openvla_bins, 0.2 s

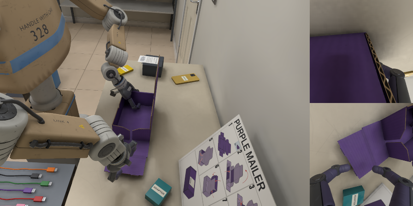R -99 206 728, 6 42 91, 51 -79 33, 49, tips 0 -34 133, 0 32 131. L -70 10 1043, 53 62 59, 6 -71 70, 6, tips 0 15 129, 0 -8 127. Base. Camera 702, 6 -75 -66

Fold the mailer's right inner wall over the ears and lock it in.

129 133 130 111 127 99 97 128 128 126 128 130 129 128 128 128 128 128 128 0 128 128 128 128 128 128 128 128 128
